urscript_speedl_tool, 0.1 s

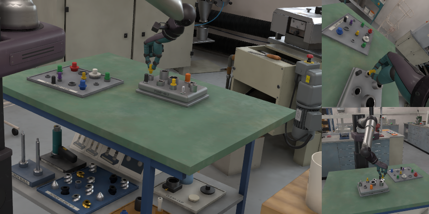R 6 526 1787, -3 100 2, -71 -4 71, 0, tips 15 37 124, 16 57 125, 7 45 63, -10 43 56, -22 42 51. Base. Camera 621, 3 36 93, 100 -7 0

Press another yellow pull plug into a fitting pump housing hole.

speedl(in_tool([0.000, 0.000, 0.000, 0.00, 0.00, 0.00]), a=5)
rq_move(255)
set_thumb([0.000, 0.000, 0.000])
set_index([0.000, 0.000, 0.000])
set_middle([0.000, 0.000, 0.000])
set_ring([0.000, 0.000, 0.000])
set_little([0.000, 0.000, 0.000])
set_base([0.000, 0.000, 0.00])
